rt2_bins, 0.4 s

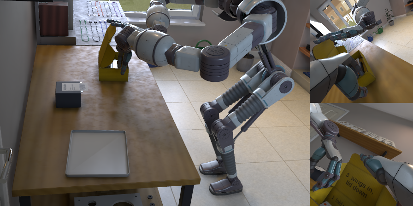R 719 -93 923, 81 20 -56, 54 14 83, 35, tips 72 128 92, 38 176 120, 6 190 125. L 717 61 848, 8 -11 -99, 9 99 -10, 41, tips 21 -27 153, 30 -89 154, 6 -88 153. Base. Camera 1027 1817 1633, -24 -85 -48, -97 22 9

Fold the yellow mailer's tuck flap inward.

0 129 129 119 129 123 128 183 128 128 128 128 128 128 128 128 128 128 128 128 128 128 128 163 128 128 128 128 128 128 128 126 130 128 128 128
